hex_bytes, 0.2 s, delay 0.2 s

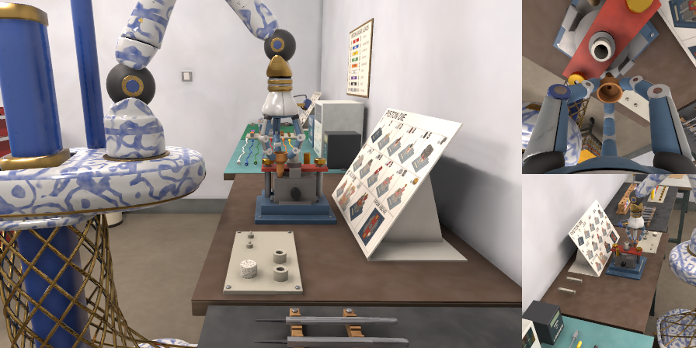R 46 169 910, 1 100 0, 15 -1 -99, 33, tips 0 -23 147, 22 13 146, -21 13 147. Base. Camera 337, 0 24 97, 100 1 0

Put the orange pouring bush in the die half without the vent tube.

7FF7FE845800800800DFC800800800800800800800800800800800800
